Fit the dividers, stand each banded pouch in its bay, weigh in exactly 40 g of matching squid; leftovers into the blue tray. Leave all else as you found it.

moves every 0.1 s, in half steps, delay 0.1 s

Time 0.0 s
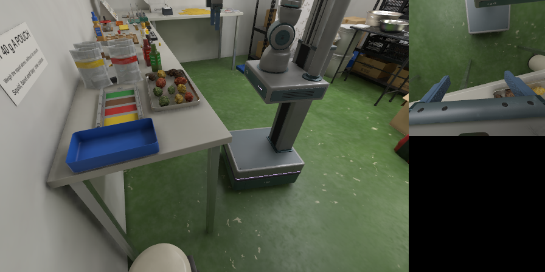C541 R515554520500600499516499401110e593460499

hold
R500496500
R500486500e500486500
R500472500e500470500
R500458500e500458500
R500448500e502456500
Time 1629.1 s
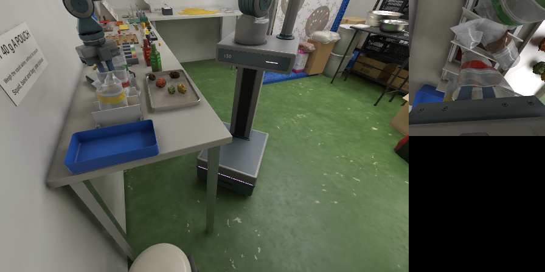C541 R421574403506600503564494577017e483477444

hold
hold
hold
hold
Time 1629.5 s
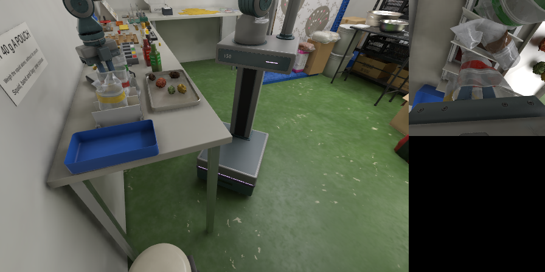C541 R421574403506600503564494577017e483477444

hold
hold
hold
hold
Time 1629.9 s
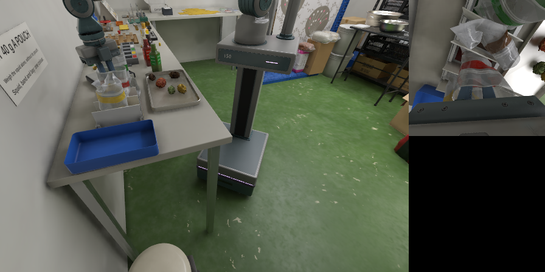C541 R421574403506600503564494577017e483477444

hold
hold
hold
hold
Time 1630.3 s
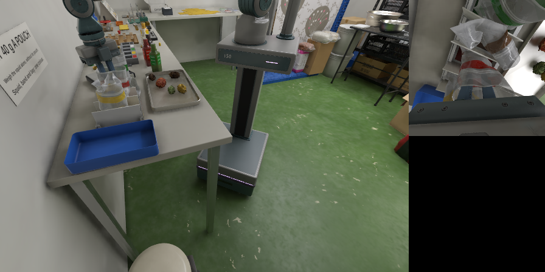C541 R421574403506600503564494577017e483477444

hold
hold
hold
hold
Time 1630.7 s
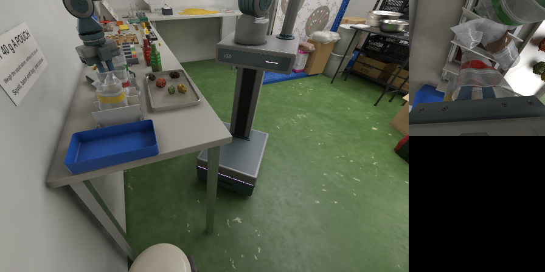C541 R421574403506600503564494577017e483477444

hold
hold
hold
hold
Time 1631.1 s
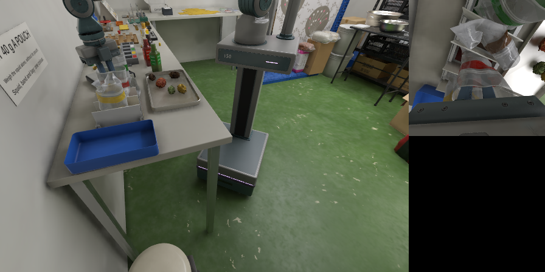C541 R421574403506600503564494577017e483477444

hold
hold
hold
hold
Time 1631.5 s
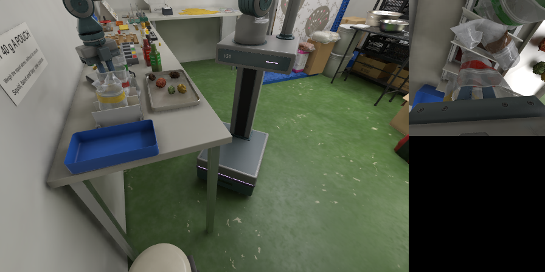C541 R421574403506600503564494577017e483477444

hold
hold
hold
hold
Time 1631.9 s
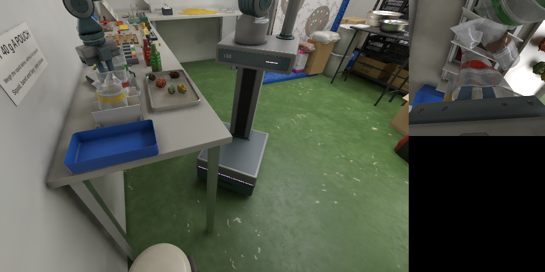C541 R421574403506600503564494577017e483477444

hold
hold
hold
hold
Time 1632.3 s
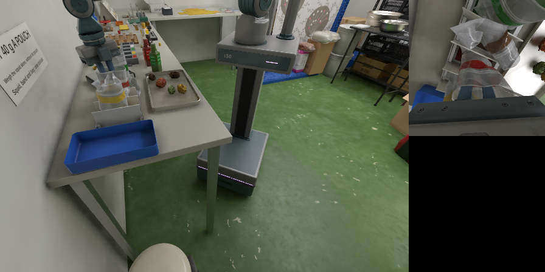C541 R421574403506600503564494577017e483477444

hold
hold
hold
hold
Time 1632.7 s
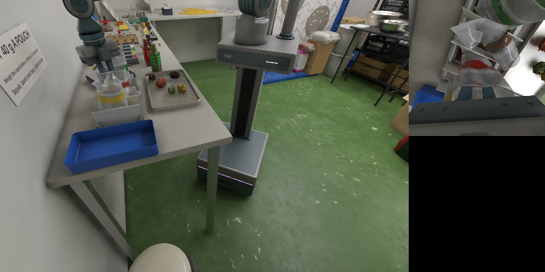C541 R421574403506600503564494577017e483477444

hold
hold
hold
hold
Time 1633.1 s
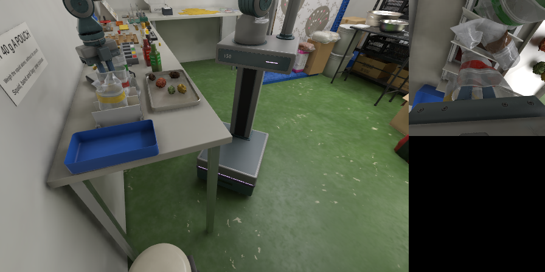C541 R421574403506600503564494577017e483477444

hold
hold
hold
hold
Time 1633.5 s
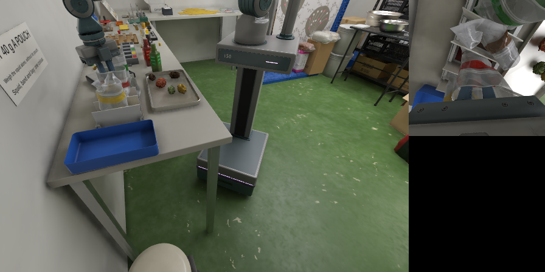C541 R421574403506600503564494577017e483477444

hold
hold
hold
R498478501
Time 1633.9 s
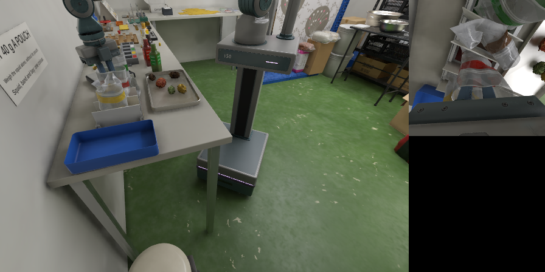C541 R421574403506600503564494577017e483477444

R497456499
R497442499
R497442499
R496442500
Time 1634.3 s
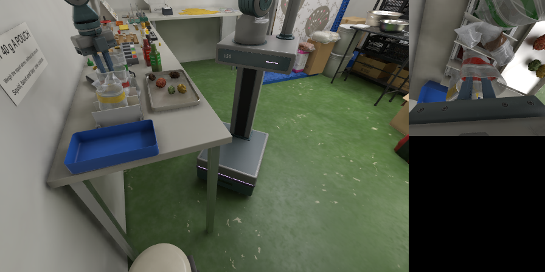C541 R421566403506600503564494577017e485474445

R501446502
R524456509501506502500
R549470518499512503500
R575480528500518504500
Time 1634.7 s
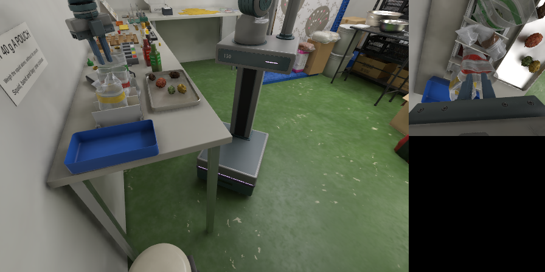C541 R423556404506600503566494575017e488468447

R589490535498520505500
R596494537498522505500
R595494538500522504500
R583496532500520504500
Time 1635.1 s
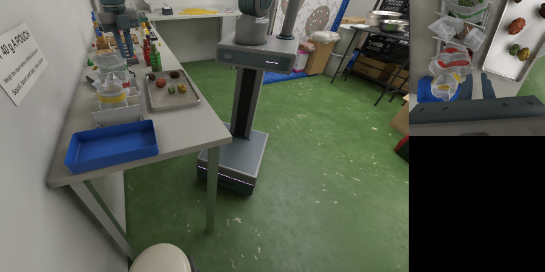C541 R439554410502600501575498566017e501452452

R565498524499514503500
R536498513500508500500
hold
hold
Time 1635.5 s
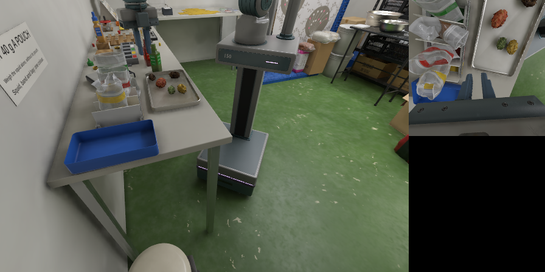C541 R452553415500600500582500558017e511443456

hold
hold
hold
hold
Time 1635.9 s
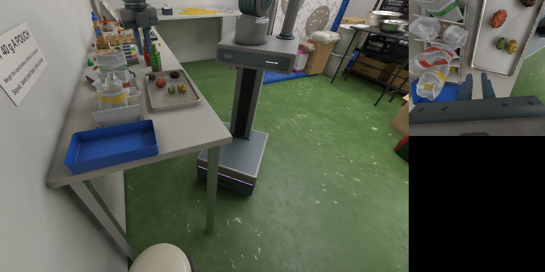C541 R452553415500600500582499558017e511443455

hold
hold
hold
hold
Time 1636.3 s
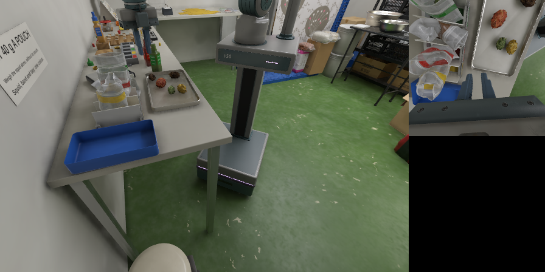C541 R452553415500600500582499558017e510444455

hold
hold
hold
hold
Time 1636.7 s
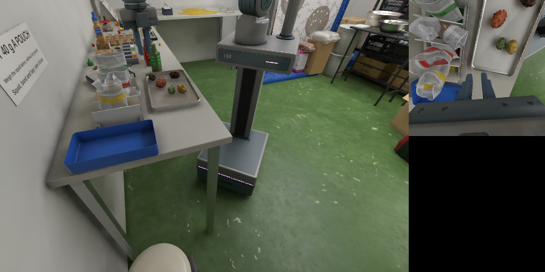C541 R452553415500600500582499558017e510444455

hold
hold
hold
hold
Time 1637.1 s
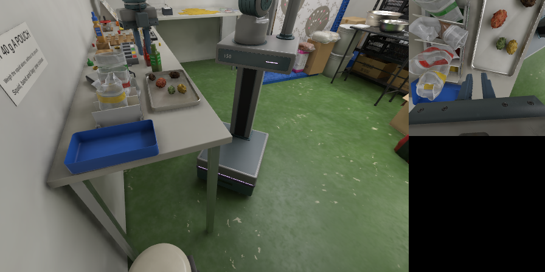C541 R452553415500600500582499558017e510444455

hold
hold
hold
hold
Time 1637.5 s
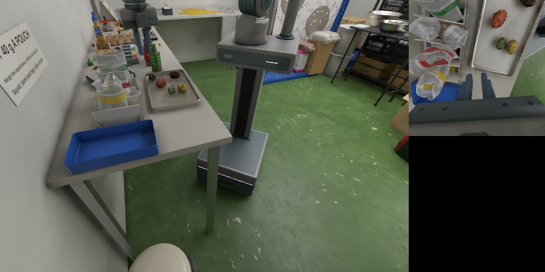C541 R452553415500600500582499558017e510444455

hold
hold
hold
hold
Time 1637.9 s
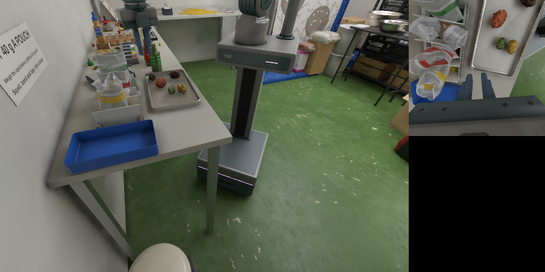C541 R452553415500600500582499558017e510444455

hold
hold
hold
hold
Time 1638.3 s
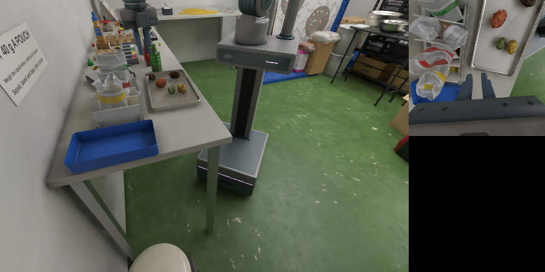C541 R452553415500600500582499558017e510444455

hold
hold
hold
hold
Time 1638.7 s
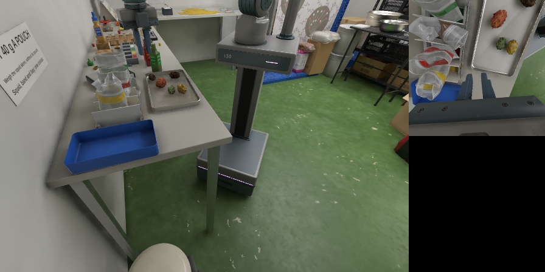C541 R452553415500600500582499558017e510444455

hold
hold
hold
hold
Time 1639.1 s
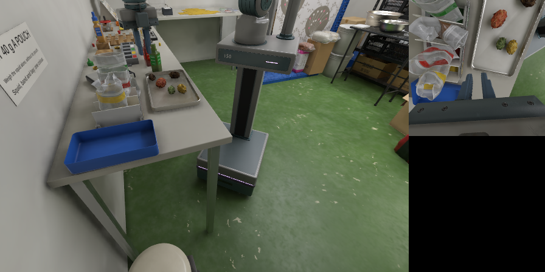C541 R452553415500600500582499558017e510444455

hold
hold
hold
hold
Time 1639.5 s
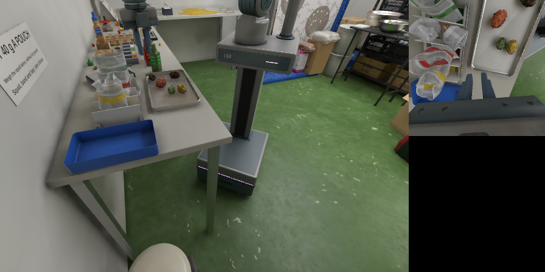C541 R452553415500600500582499558017e510444455

hold
hold
hold
hold
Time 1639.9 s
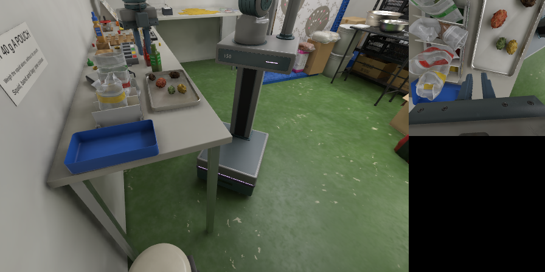C541 R452553415500600500582499558017e510444455

hold
hold
hold
hold
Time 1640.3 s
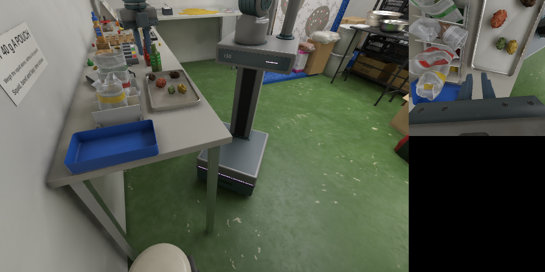C541 R452553415500600500582499558017e510444455

hold
hold
hold
hold
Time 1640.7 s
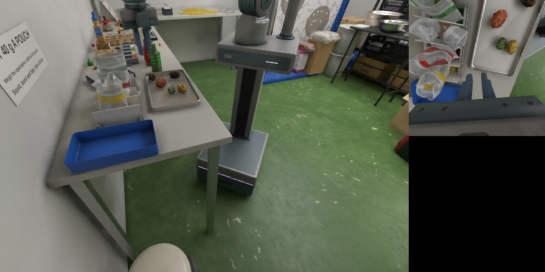C541 R452553415500600500582499558017e510444455

hold
hold
hold
hold
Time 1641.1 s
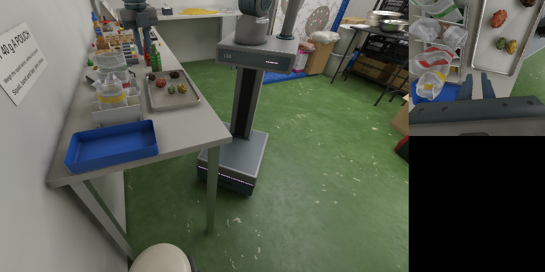C541 R452553415500600500582499558017e510444455

hold
hold
hold
hold
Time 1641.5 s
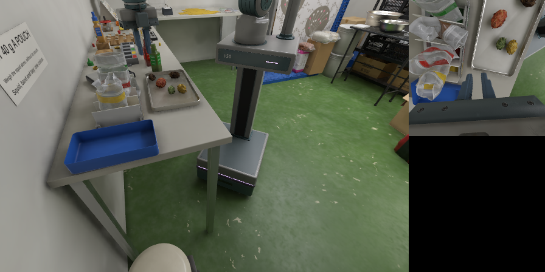C541 R452553415500600500582499558017e510444455

hold
hold
hold
hold
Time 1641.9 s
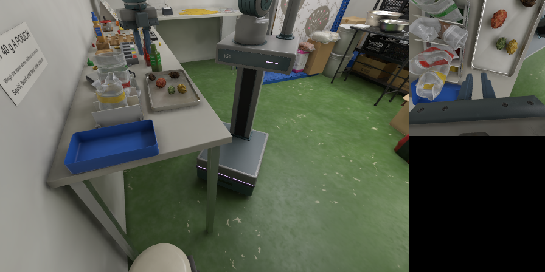C541 R452553415500600500582499558017e510444455

hold
hold
hold
hold
